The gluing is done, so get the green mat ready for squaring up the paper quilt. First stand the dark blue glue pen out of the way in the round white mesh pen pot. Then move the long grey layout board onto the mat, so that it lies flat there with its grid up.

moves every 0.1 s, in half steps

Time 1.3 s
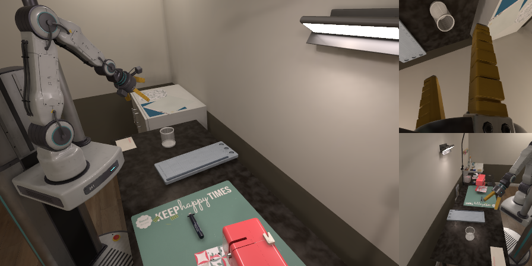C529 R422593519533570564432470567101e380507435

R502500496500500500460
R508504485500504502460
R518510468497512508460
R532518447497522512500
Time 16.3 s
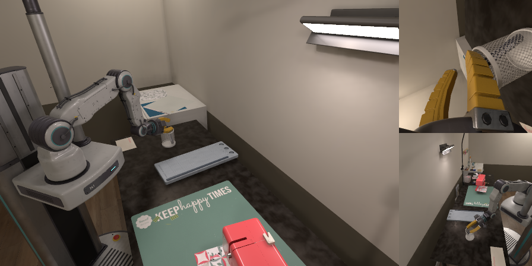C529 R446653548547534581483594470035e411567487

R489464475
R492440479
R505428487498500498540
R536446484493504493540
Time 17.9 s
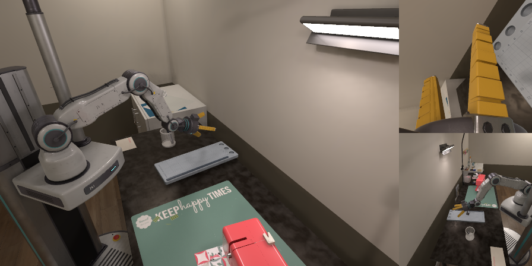C529 R502646525571539558512575435101e433565467

R597518460477502485500
R597520460477502487500
R595520462477502487500
R593520462477500487500
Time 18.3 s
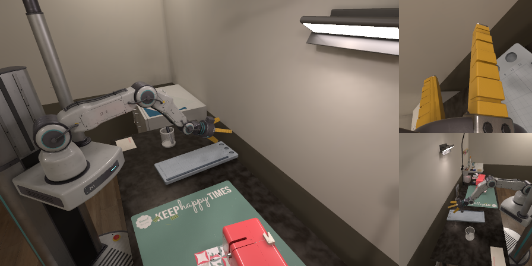C529 R523650517576541550518561423101e441577461

R589520463477500489500
R572516470483500492500
R549512477489500495500
R526506487494500497500
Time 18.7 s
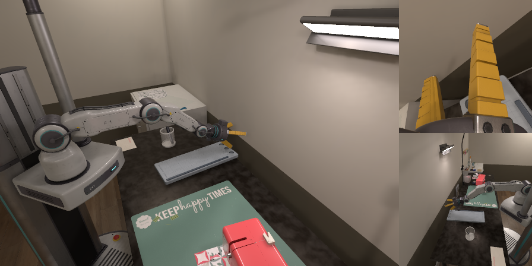C529 R540655511579542544522547414101e444592457

hold
hold
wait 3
R498498498
R496496498
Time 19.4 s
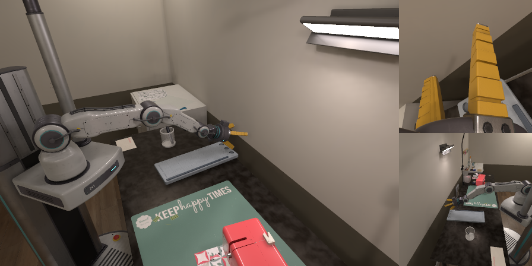C529 R543655510580543543522545414101e444594457

hold
hold
hold
R500516498
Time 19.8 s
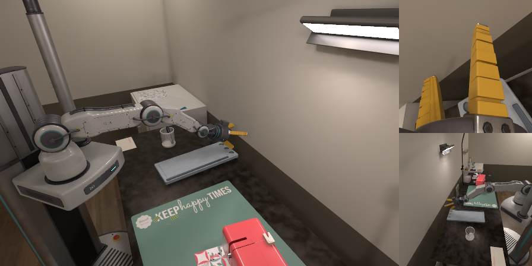C529 R542655510580543543523545414101e444593457

R500532498
R498532498
R498522498
R498520498
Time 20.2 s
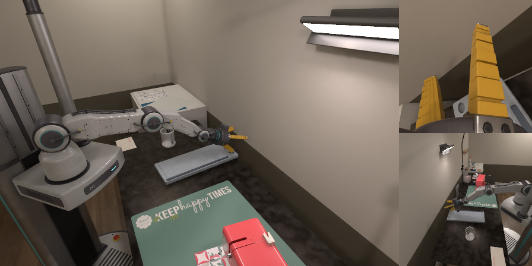C529 R542661510580543543523545414101e444601456

R498518496
R493510489
R484502484498500502500
R478502479497500506500
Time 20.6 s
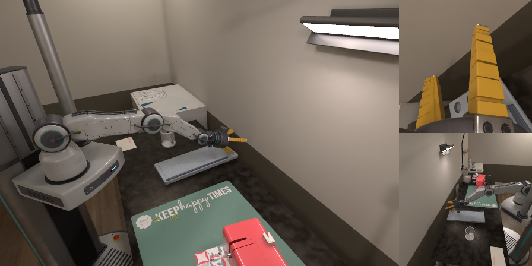C529 R541664509580543543522545414100e444600456

R476502479497500508500
R474502477495500508500
R471502473495500508500
R462504466495502511500
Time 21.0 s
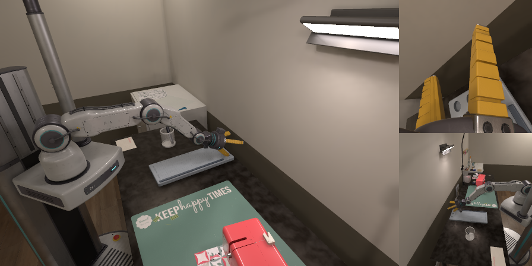C529 R535664504578548541520544412100e445590456

R454506459492502515500
R453506453492502517500
R455506449492504517500
R456510447490504519500
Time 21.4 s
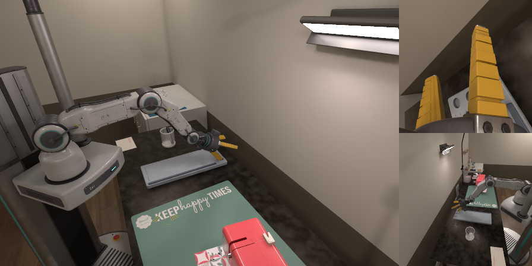C529 R526665495573558537513541410098e445577454

R456514445488504521500
R454520439487504525500
R461522435487506527500
R467522432487506527500
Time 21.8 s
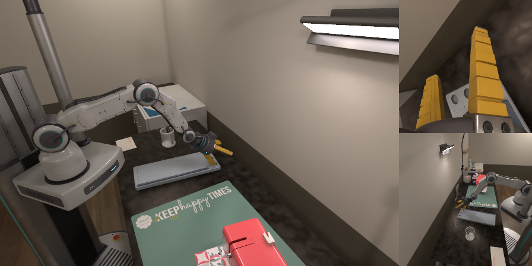C529 R518666484565570530503536407096e445568450

R469526430487508529500
R487520438489508525500
R494518443489506523500
R501514456492506517500
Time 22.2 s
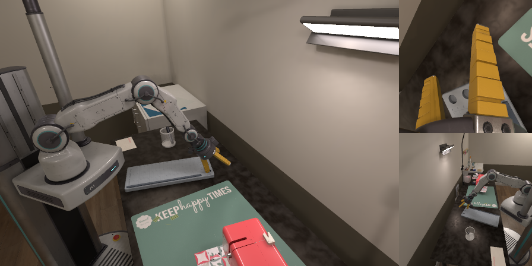C529 R514670471551584519491527404100e446565445

R501510468497504510500
R502506480498502504500
hold
hold
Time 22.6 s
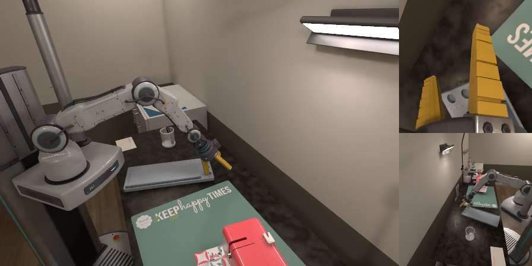C529 R514671467547587516488525404100e447566443

R500482498
R494462499500498500500
R472460513500494498500
R445476526500490498500
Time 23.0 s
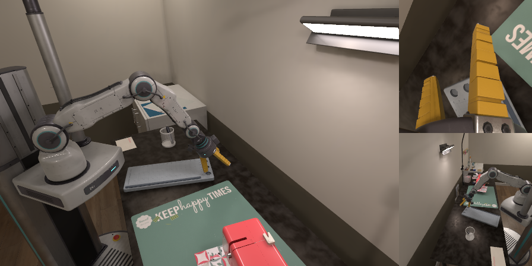C529 R511666468547587517489525404101e444560444

R424490534500488500500
R413496539500486500500
R409500540500484500500
R407500542500484500500
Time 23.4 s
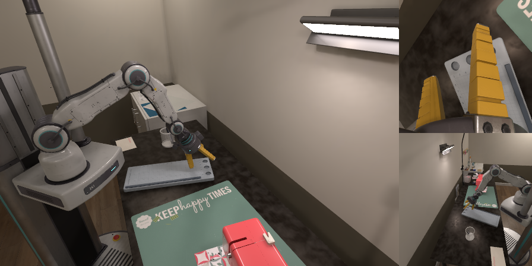C529 R495664475546586521498525403101e438552450

R407500542500484500500
R409500542500482500500
R407502542500480502500
R407500544500480502500
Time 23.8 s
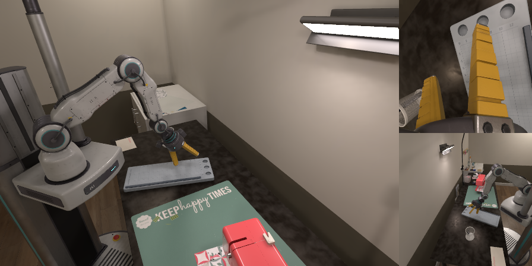C529 R472664486542587528513525404101e431548458

R407500544500478500500
R405502544500478500500
R405502544500478500500
R407500544500476500500
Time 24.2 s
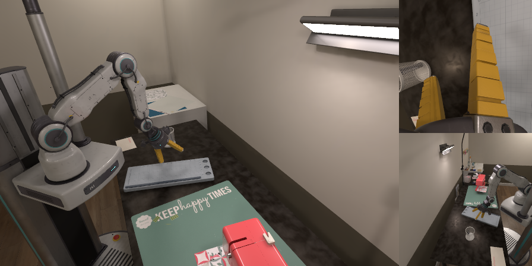C529 R452665495536587535529525408101e423546467

R407500542500476500500
R409502540500476502500
R424502534500480502500
R447500524502486500500
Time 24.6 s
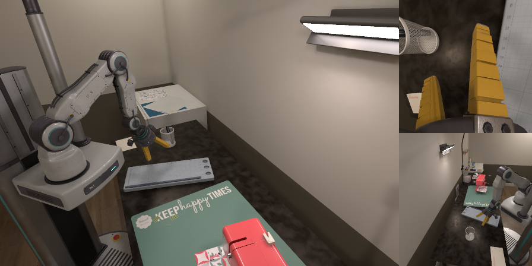C529 R433665503529587540545524414101e413546475

R470500513502492500500
hold
hold
hold
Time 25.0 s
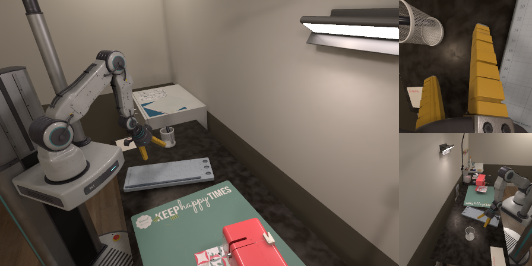C529 R429665505528587542548525416101e411546477

hold
hold
R502498498
hold
R502500498
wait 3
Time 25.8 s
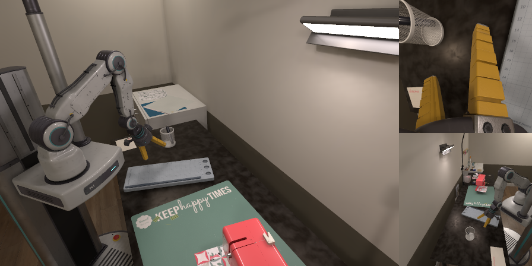C529 R429665505528587542548525416101e411546477

R502516498
R502532498
R502538498
R501534494
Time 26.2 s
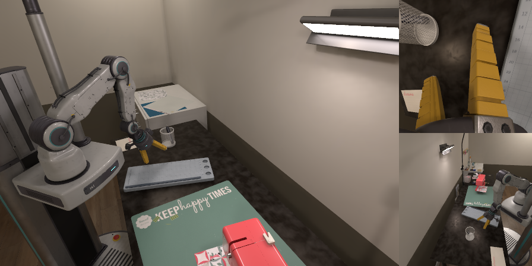C529 R430671505528587541548525416101e412552479

R502522486498502502500
R505510476496504504500
R506506464495506506500
R503506450493508505500
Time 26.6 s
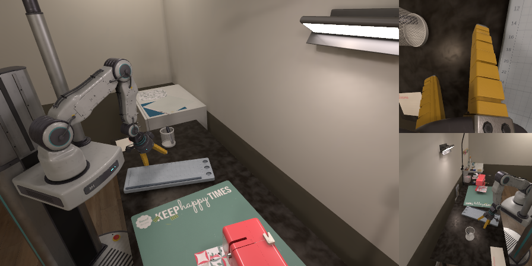C529 R430674500528588538543524413099e415554479

R505506440491510507500
R505508436489510507500
R507508434489510507500
R509508435489512507500
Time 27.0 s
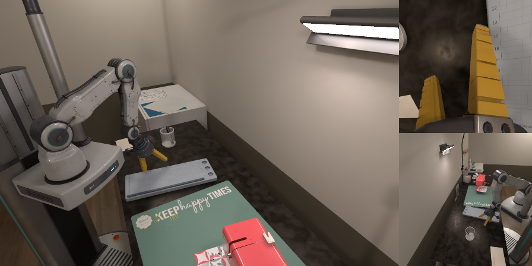C529 R432676488526592530534520408100e420554475

R511508435491514507500
R513506437491514507500
R514506443491512507500
R513504451493510505500
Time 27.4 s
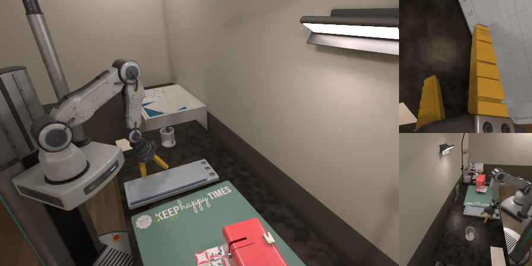C529 R435677477524595522522516404100e426554469

R509502469
hold
hold
R502500496500498500500
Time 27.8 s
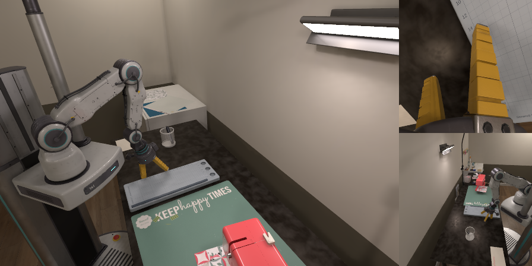C529 R435677474523595520521515403101e428554467

hold
hold
R500482502
R501464506500496500460
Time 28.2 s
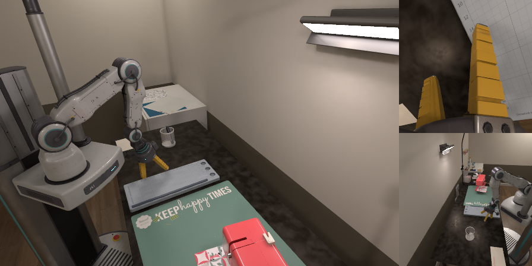C529 R435675474523595520521515404101e427552467

R512456501498496500460
R531458491496498500460
R563474479494500501500
R592490470492500501500
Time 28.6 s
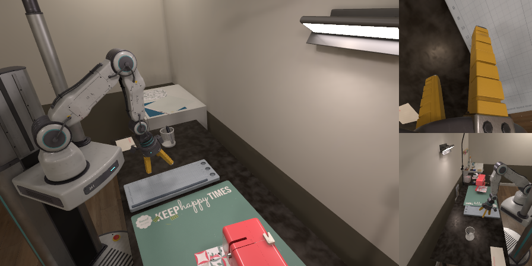C529 R445668472523596517523511403094e426543460

R604496467490498501460
R605496463490496503460
R605496463490494503466
R605496463492494503500
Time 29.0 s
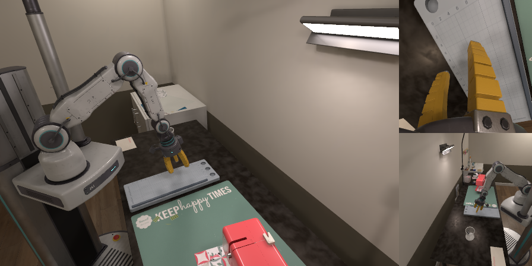C529 R468667466520597510526504404061e434545450

R605496463492492503500
R602496465492490503500
R602494465493488505500
R602496465493488505500
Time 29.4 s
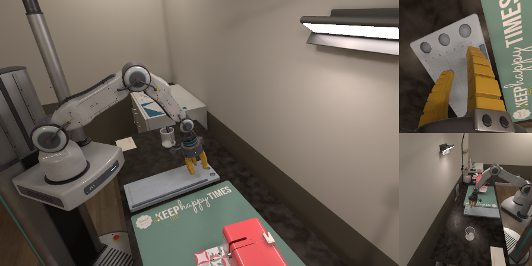C529 R488666460516599506533500406049e442552442

R598500466496488504500
R590504470496486504500
R565518479498490502500
R538534488500494500500
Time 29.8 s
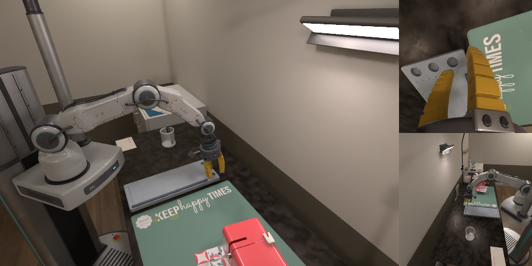C529 R508669454512599503542498409049e449567438

R515526494
R504508496500500498500
hold
hold
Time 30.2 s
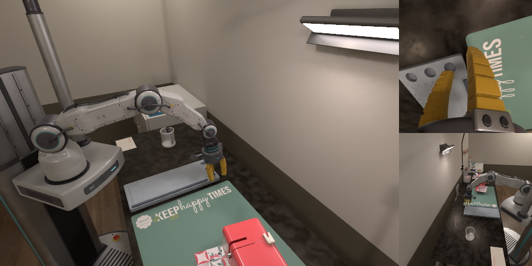C529 R509672453512599503542498409049e450571437

R500510500
R500520500
R500522500
R498518500
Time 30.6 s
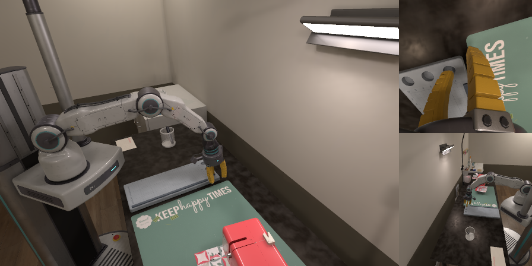C529 R509676453512599503542498409049e451574438

R498516500
R498516500500500500485
R498510502
R497502506
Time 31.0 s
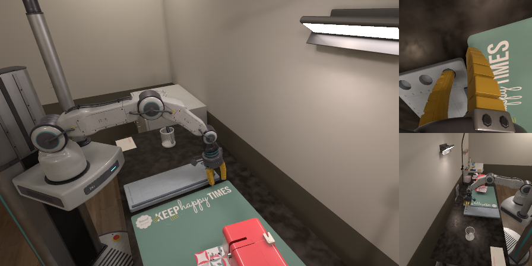C529 R509679454512599503542498409044e451577438

R495500508
R495502506
hold
R498500500
R498500500500500500490
R498500500500500500490
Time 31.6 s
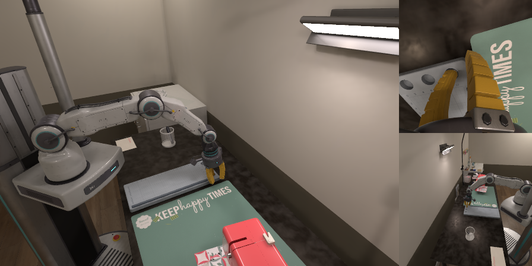C529 R509679455512599503542498409035e451577439

R498500500500500500490
hold
R498500500500500500490
hold
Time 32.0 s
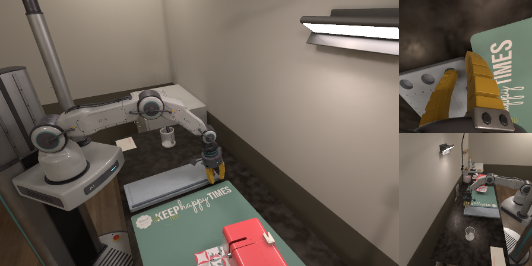C529 R508679455512599503543498410032e451577439

hold
hold
hold
R500502500500500500490
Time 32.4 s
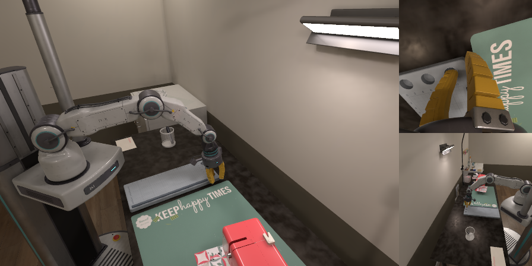C529 R508679455512599503543498410031e451577439

hold
hold
R500502500500502500504
hold
